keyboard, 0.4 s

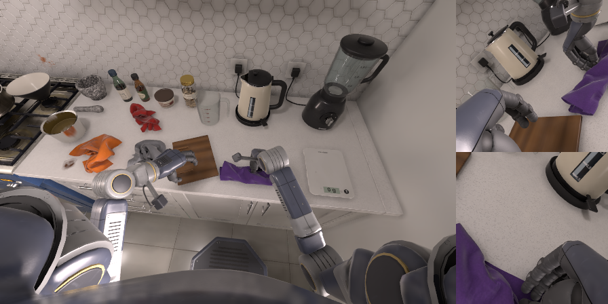R 105 647 333, -8 99 -14, 6 14 99, 5, tips 15 36 125, 21 56 125, 4 55 125, -12 58 122, -27 60 109. L -145 539 270, 17 96 20, -60 26 -76, 60, tips 15 -9 124, 24 -85 125, 7 -85 126, -10 -40 66, -22 -39 60. Base. Head 6 57. Camera 1095, 0 84 54, 100 0 0

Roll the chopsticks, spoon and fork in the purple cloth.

R> d1 w4 i1 z21 thumb 0 -5 0 index 1 8 0 middle 0 9 -1 ring 0 4 0 little 0 5 0
